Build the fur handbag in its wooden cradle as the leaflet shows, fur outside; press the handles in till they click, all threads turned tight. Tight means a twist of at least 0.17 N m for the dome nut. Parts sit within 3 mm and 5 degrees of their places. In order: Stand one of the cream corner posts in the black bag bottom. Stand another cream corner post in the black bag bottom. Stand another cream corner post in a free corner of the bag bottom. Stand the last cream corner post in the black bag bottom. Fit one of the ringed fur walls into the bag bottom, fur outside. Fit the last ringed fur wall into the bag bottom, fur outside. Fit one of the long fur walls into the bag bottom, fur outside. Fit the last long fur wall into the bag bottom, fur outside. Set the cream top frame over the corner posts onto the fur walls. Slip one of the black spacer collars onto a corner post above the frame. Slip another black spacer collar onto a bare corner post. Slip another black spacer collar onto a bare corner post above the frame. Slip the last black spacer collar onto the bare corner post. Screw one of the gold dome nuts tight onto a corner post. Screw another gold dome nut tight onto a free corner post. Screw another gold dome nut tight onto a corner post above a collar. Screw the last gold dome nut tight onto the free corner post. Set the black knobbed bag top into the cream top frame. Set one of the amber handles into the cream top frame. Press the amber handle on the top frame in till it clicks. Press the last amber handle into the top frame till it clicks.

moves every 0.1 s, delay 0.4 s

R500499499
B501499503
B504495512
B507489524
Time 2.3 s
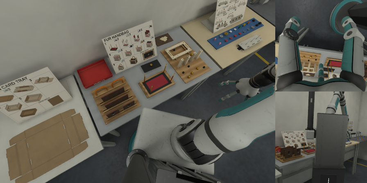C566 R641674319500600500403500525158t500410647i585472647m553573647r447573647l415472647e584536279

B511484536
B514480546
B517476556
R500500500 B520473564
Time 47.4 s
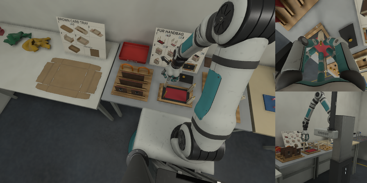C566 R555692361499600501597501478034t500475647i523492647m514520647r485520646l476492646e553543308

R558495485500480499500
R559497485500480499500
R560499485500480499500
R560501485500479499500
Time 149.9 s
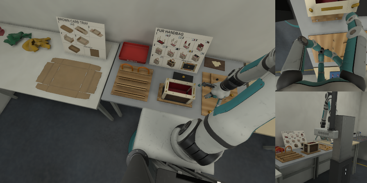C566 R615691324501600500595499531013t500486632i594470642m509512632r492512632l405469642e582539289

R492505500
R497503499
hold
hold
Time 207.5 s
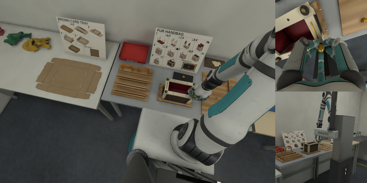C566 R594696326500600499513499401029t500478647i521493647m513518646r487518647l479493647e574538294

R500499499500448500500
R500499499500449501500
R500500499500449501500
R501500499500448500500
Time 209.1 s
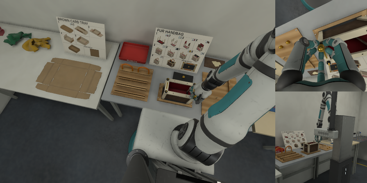C566 R594696326500600500487500599028t500478646i521493647m513518646r487518647l479493647e574538294

R500499499500448500500
R500499499500448500500
R500499499500448500500
R500500499500460500500
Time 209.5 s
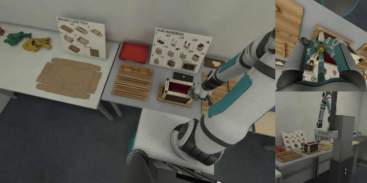C566 R594696326500600500420500561028t500478646i521493647m513518646r487518647l479493647e574538294

R500500499500481500500
hold
hold
Rt500503501i496501500m498498501r502497500l504502500
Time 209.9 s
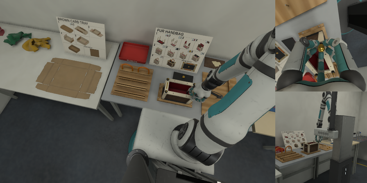C566 R594696326500600500401500486028t500478646i521493647m513518646r487518647l479493647e574538294

Rt500504501i495502500m498496501r503495500l505502500
Rt500505500i495502500m497496500r503495500l506502500
Rt500506499i494502499m496495499r504495499l506502499
Rt500506499i499501499m496495499r504495499l506502499
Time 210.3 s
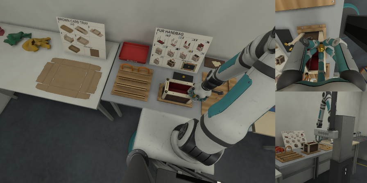C566 R594696326500600499405500470028t500478646i521493647m513518646r487518647l479493647e574538294

Rt500502499i497501499m499498499r502498499l503501499
Rt500508495i487504493m493490493r507490493l512504493
Rt500515491i477507486m487482486r513482486l521507486
Rt500519487i472509480m484478481r516478481l527508480
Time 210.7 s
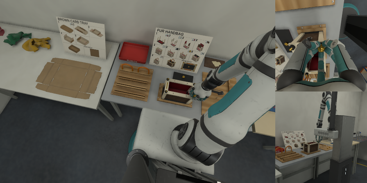C566 R594696326500600500405500470018t500483647i517494648m510514647r490514647l484495647e574538294

Rt500519488i473509481m484479482r516479482l526507481
R500498499501512500500t500518489
R500498498501533500500i474508482l526506482
R500498498500547500500
R500498499500551500500
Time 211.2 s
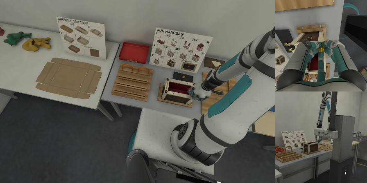C566 R594696326500600499405500470015t500485646i516495647m510513646r491512646l485496647e574538294

R500498499500552500500
R500498499500552500500
R500498499500552500500
R500498499500552500500i473507482m484480483r516480483l526505482
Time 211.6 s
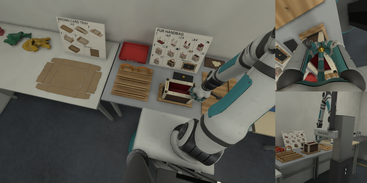C566 R594696326500600500401500512014t500485646i516496647m510512646r491512646l486496646e574538294

R500498499501552500500
R500499499501553500500
R500499499500553500500
R500498499500552500500
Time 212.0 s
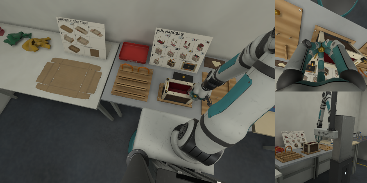C566 R594696326500600500438500579014t500485646i516496647m510512646r491512646l486496646e574538294

R500498499500552500500
R500498499500552500500m483481483l526504482
R500499499500552500500
R500499499501552500500
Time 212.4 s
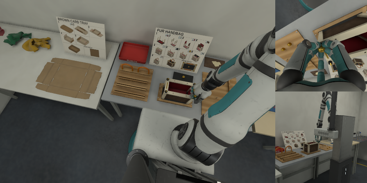C566 R594696326500600500513500599014t500485646i516495647m510512646r491512646l486496646e574538294

R500498499501552500500
R500498499500552500500
R500498499500552500500
R500498499500552500500
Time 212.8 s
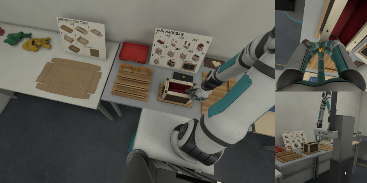C566 R594696326500600500579500561014t500485646i516495647m509513646r491512646l486496646e574539294

R500498499500552500500
R500499499500552500500
R500499499500552500500
R500498499500553500500
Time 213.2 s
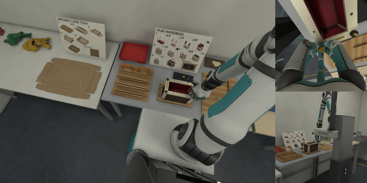C566 R594696326500600500599500487014t500485646i516495647m509513646r491512646l486496646e574538294

R500498499500553500500i473506482r517481483l527503482
R501499498500552500500
R501499498500552500500
R500498499500545500500
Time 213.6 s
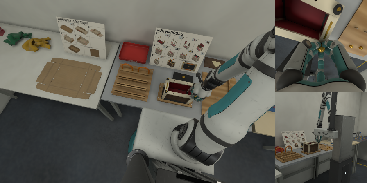C566 R594696326500600500560500420014t500485646i516495647m509513646r491512646l486496646e575539295

R500498499500526500500
hold
hold
hold
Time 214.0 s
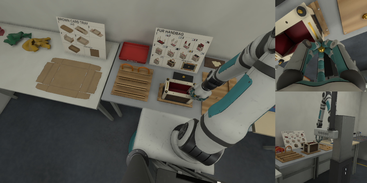C566 R594696326500600500485500401014t500485646i515495647m509513646r491512646l486496646e575539294

hold
hold
R501497498
hold
hold
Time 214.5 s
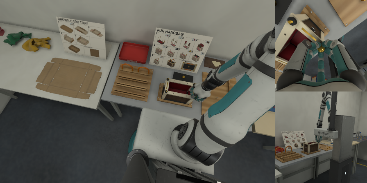C566 R594696326500600500463500407014t500485646i515495647m509513646r491512646l486496646e575539294

Rt500512493i482505489m489487490r512487490l518502489
Rt500503499i495501498m497497498r503497498l505501498
Rt500499500i501500500m500501500r500501500l499500500
hold
Rt500500499m500500499r500500499l500500499
Rt500500499i500500499m501500499r500500499l500500499
Rt500497499i503499499m502503499r498503499l498499499
Rt500496499i505498499m503504500r498504499l497498499
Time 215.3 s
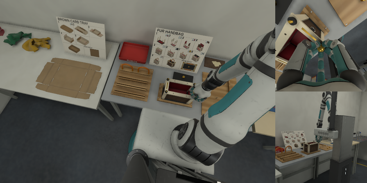C566 R594696326500600500463500407018t500483647i517494647m510514647r489513647l483495647e575538294

Ri503499500m502503500r498503500l497498499
Rt500498500l497499500
R500499499500494500500m500500501
R500499499500474500500t500500501m500500501l499500501
R499499498501456499500
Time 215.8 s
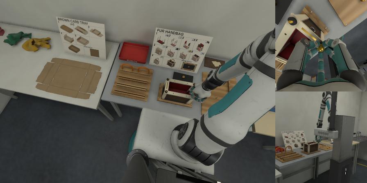C566 R594696326499600500463500407023t500480646i519493646m511516645r488515646l481494646e575538294

R499498498501449500500r500501500
R499498498500448500500
R500499499500449500500
R500499499500449500500
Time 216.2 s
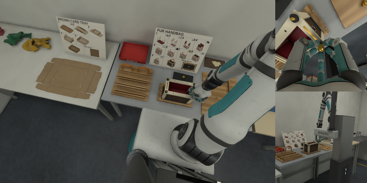C566 R594695326500600500480499402027t500478646i521493646m513517646r487517646l479493646e574538294

R500499499500448500500
R500499498500448500500
R500499498500448500500
R500499499500448500500
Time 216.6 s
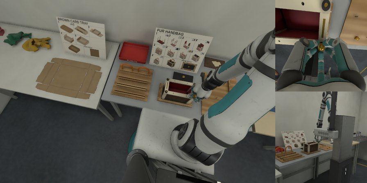C566 R594695326500600500554500416027t500478647i521493646m512517647r487518646l479493647e574538294

R500500499500448500500
R501500499500448500500
R501499499500449500500
R500499499500449500500
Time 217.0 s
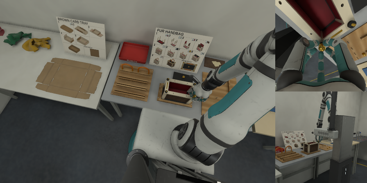C566 R594695325500600500598500479027t500478647i521493646m512517647r487518646l479493647e574538293

R500499499500448500500
R500499499500448500500
R500499499500448500500
R500500499500448500500
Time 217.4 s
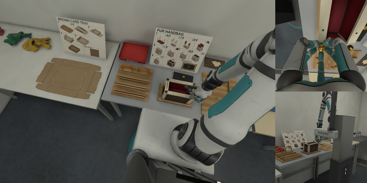C566 R594695325500600500584500554027t500478647i521493646m512517647r487518646l479493647e574538293

R500500499500448500500
R500499499500448500500
R500499499500448500500
R500499499500448500500
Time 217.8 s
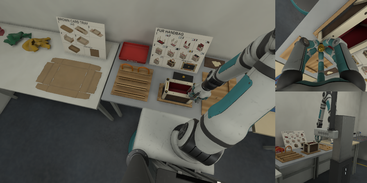C566 R594695325500600500521500598027t500478647i521493646m512517647r487518646l479493647e574538293

R500499498500448500500
R501499499500449500500
R501500499500449500500
R500500499500448500500
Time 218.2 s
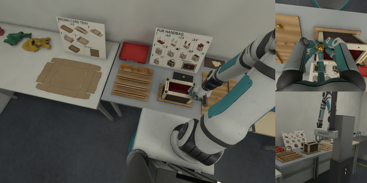C566 R594695326500600500445500584027t500478647i521493646m512517647r487518646l479493647e574538293

R500499499500450500500
R500499499501468500500
R500499499501488500500
hold
